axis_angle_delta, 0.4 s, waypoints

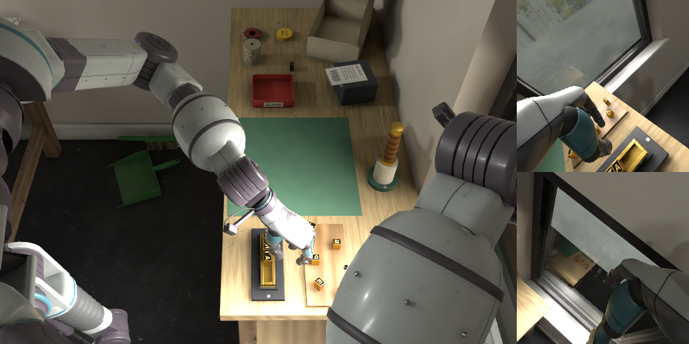R 756 -277 590, 0 0 -100, 100 0 0, 119, tips 21 -14 152, 30 130 154, 6 130 155. L 541 25 89, 0 0 -100, -90 44 0, 15, tips 21 -33 153, 23 -84 155, 9 -54 93. Base. Camera 344 -610 1244, 12 61 -78, 98 -18 1

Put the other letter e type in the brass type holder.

right position: 0.0 0.0 0.0
left position: 6.1 -4.1 -0.5; rotation: 0.00 0.01 -1.00 28.8; gripper: 1.5; thumb: 0.0 0.0 0.0; index: 0.0 0.0 0.0; middle: 0.0 0.0 0.0
base: 0.0 0.0 0.0
